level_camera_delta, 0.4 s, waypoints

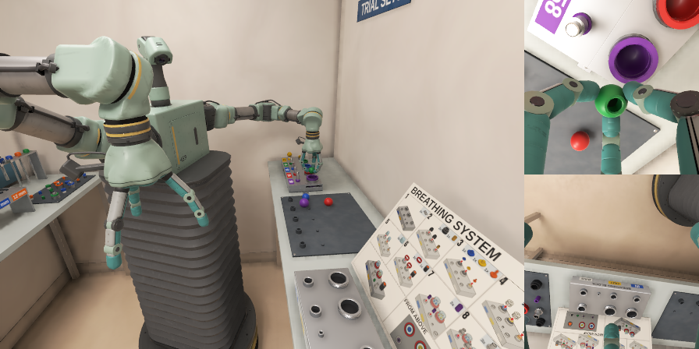R -195 246 381, 0 100 0, 31 0 95, 142, tips 0 -82 147, 71 41 147, -71 41 147. L 206 478 1170, 0 100 0, 39 0 92, 25, tips 0 20 147, 18 -10 146, -18 -11 146. Base. Camera 583, -2 39 92, 100 5 0

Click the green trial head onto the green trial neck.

R500500500500500500500 L527500348499516500486t500489495i487507494m514509493 B500500500
